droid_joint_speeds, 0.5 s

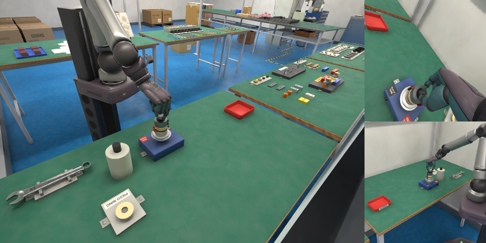R joints 61 18 31 109 27 29 -61, 486 -193 157, -1 -1 -100, 99 11 -1, 6, tips 15 33 124, 16 61 126, 7 46 63, -10 43 55, -22 42 51. Torso joints 611. Base. Camera 810 -680 542, -35 74 -58, 89 46 4

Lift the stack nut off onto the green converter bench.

[-0.04, 0.71, 0.32, -0.86, -0.67, 1.39, -1.20, 1.00, 0.000, 0.000, 0.000, 0.000, 0.000, 0.000, 0.000, 0.000, 0.000, 0.000, 0.000, 0.000, 0.000, 0.000, 0.000, 0.002, 0.000, 0.000, 0.000]
